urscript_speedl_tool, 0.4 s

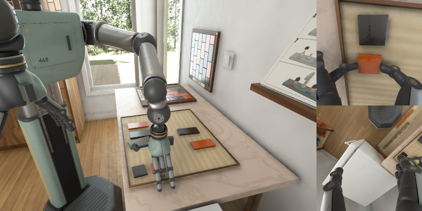R -268 231 314, 0 100 0, 51 0 86, 126, tips 0 -75 145, 23 74 147, 0 74 147, -23 74 147. L 1 508 508, 0 100 0, -25 0 97, 47, tips 0 33 130, 23 -102 129, 0 -32 132, -23 -102 129. Base. Camera 520, 0 44 90, 100 0 0

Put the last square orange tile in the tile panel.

speedl(in_tool([0.000, 0.000, 0.000, 0.00, 0.00, 0.00]), a=5) # right
rq_move(0) # right
set_thumb([0.000, 0.000, 0.000]) # right
set_index([0.000, 0.000, 0.000]) # right
set_middle([0.000, 0.000, 0.000]) # right
set_ring([0.000, 0.000, 0.000]) # right
speedl(in_tool([0.000, 0.001, 0.000, 0.00, 0.00, 0.00]), a=5) # left
rq_move(196) # left
set_thumb([0.000, 0.005, 0.004]) # left
set_index([0.000, 0.010, 0.010]) # left
set_middle([0.000, 0.007, -0.004]) # left
set_ring([0.000, 0.012, 0.010]) # left
set_base([0.000, 0.000, 0.000])
